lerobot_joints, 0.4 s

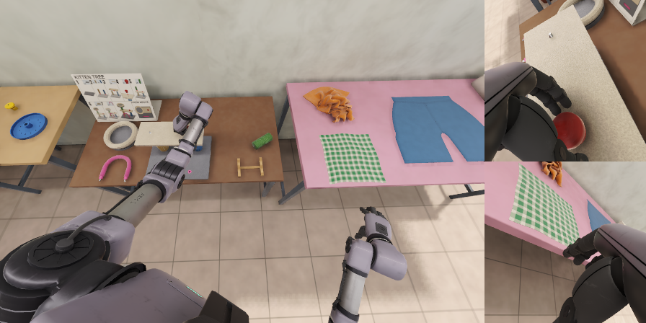R joints -8 20 112 5 -58 5, 470 -390 918, 16 -19 -97, 99 4 15, 96, tips 15 -12 123, 26 105 124, 5 106 125, -16 106 122, -40 102 103. L joints 33 18 58 -10 -102 118, 519 517 909, 18 -9 -98, 62 -76 18, 59, tips 15 -10 124, 24 -84 125, 5 -83 125, -11 -40 66, -27 -38 60. Torso joints 540. Base. Head 28 67. Camera 212 27 1629, 35 19 -92, 47 -88 0
{"right_j1.pos": -7.9, "right_j2.pos": 20.0, "right_j3.pos": 111.8, "right_j4.pos": 4.9, "right_j5.pos": -58.0, "right_j6.pos": 5.0, "right_grip.pos": 100, "right_thumb_x.pos": 15.0, "right_thumb_y.pos": -12.1, "right_thumb_z.pos": 123.0, "right_index_x.pos": 25.9, "right_index_y.pos": 105.5, "right_index_z.pos": 124.4, "right_middle_x.pos": 5.0, "right_middle_y.pos": 106.4, "right_middle_z.pos": 125.3, "right_ring_x.pos": -16.1, "right_ring_y.pos": 106.2, "right_ring_z.pos": 121.7, "right_little_x.pos": -39.7, "right_little_y.pos": 102.1, "right_little_z.pos": 103.2, "left_j1.pos": 33.1, "left_j2.pos": 18.2, "left_j3.pos": 58.4, "left_j4.pos": -10.4, "left_j5.pos": -102.0, "left_j6.pos": 118.1, "left_grip.pos": 61, "left_thumb_x.pos": 15.3, "left_thumb_y.pos": -9.7, "left_thumb_z.pos": 124.2, "left_index_x.pos": 23.8, "left_index_y.pos": -83.7, "left_index_z.pos": 125.4, "left_middle_x.pos": 5.0, "left_middle_y.pos": -83.5, "left_middle_z.pos": 125.4, "left_ring_x.pos": -11.3, "left_ring_y.pos": -40.4, "left_ring_z.pos": 66.1, "left_little_x.pos": -27.1, "left_little_y.pos": -37.9, "left_little_z.pos": 59.6, "t1.pos": 539.8, "forward.pos": 0.0, "left.pos": 0.0, "turn_left.pos": 0.0, "pan.pos": 28.1, "tilt.pos": 66.6}

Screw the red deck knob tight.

{"right_j1.pos": -8.0, "right_j2.pos": 20.1, "right_j3.pos": 111.9, "right_j4.pos": 5.1, "right_j5.pos": -58.0, "right_j6.pos": 5.1, "right_grip.pos": 100, "right_thumb_x.pos": 15.0, "right_thumb_y.pos": -12.0, "right_thumb_z.pos": 123.1, "right_index_x.pos": 25.9, "right_index_y.pos": 105.4, "right_index_z.pos": 124.4, "right_middle_x.pos": 5.0, "right_middle_y.pos": 106.3, "right_middle_z.pos": 125.3, "right_ring_x.pos": -16.1, "right_ring_y.pos": 106.2, "right_ring_z.pos": 121.8, "right_little_x.pos": -39.7, "right_little_y.pos": 102.0, "right_little_z.pos": 103.2, "left_j1.pos": 42.1, "left_j2.pos": 17.8, "left_j3.pos": 44.0, "left_j4.pos": -6.3, "left_j5.pos": -106.6, "left_j6.pos": 141.5, "left_grip.pos": 61, "left_thumb_x.pos": 15.4, "left_thumb_y.pos": -9.3, "left_thumb_z.pos": 124.2, "left_index_x.pos": 23.4, "left_index_y.pos": -84.3, "left_index_z.pos": 125.3, "left_middle_x.pos": 5.0, "left_middle_y.pos": -83.5, "left_middle_z.pos": 124.8, "left_ring_x.pos": -11.6, "left_ring_y.pos": -39.8, "left_ring_z.pos": 65.4, "left_little_x.pos": -27.4, "left_little_y.pos": -37.9, "left_little_z.pos": 59.7, "t1.pos": 539.8, "forward.pos": 0.0, "left.pos": 0.0, "turn_left.pos": 0.0, "pan.pos": 28.1, "tilt.pos": 66.6}
